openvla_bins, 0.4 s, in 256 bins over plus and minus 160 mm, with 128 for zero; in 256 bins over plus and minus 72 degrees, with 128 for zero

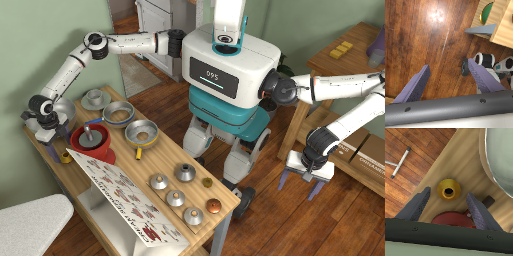R -523 95 1184, -3 67 74, 28 -71 65, 84. L 344 210 971, -2 67 74, -93 -29 23, 88. Base. Camera 1001, 3 -67 -74

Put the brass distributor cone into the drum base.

127 142 144 128 128 128 167 128 128 128 128 128 128 175 128 128 128
